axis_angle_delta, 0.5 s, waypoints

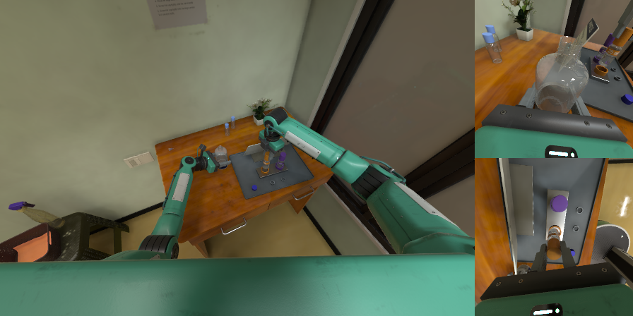R 641 -155 142, -1 -1 -100, -85 -53 1, 27. L 700 52 48, 49 -79 -36, -85 -53 0, 59. Base. Head -1 52. Camera 131 -2 776, 62 -1 -79, -2 -100 0

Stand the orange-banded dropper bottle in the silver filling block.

right position: -0.3 0.1 -0.5; gripper: 2.1
left position: 0.0 0.0 0.0; gripper: 5.3
base: 0.0 0.0 0.0
